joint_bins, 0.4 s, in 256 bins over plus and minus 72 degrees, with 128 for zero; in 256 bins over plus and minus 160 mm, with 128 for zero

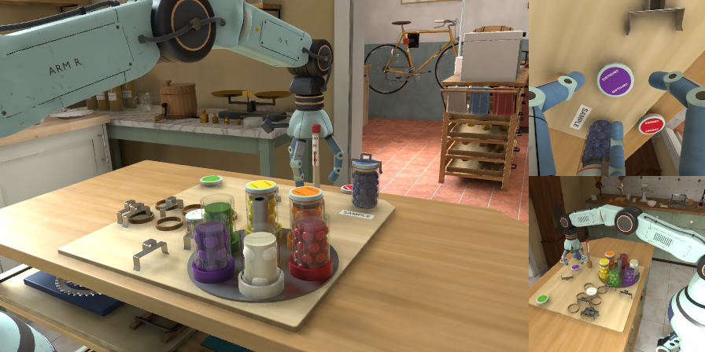R joints 9 64 38 2 73 -10, 692 -107 74, 2 1 -100, 100 1 2, 82, tips 0 -49 147, 42 24 146, -42 24 146. Torso joints 318. Base. Camera -143 -511 366, 81 51 -30, 52 -85 -4

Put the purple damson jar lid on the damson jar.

128 130 128 127 127 129 147 128 128 128 128 128 128 128 128 128 128 128 128 128
